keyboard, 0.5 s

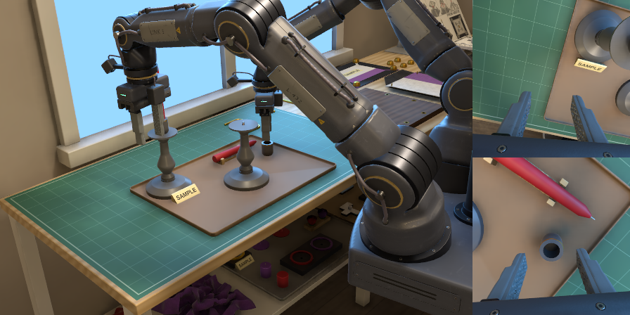R 51 597 1420, 0 100 -1, 12 1 99, 58. L -211 462 1118, 1 100 0, 59 -1 80, 46. Base. Camera 668, -2 43 90, 100 5 0

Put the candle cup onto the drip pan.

R> a1 f20 x12
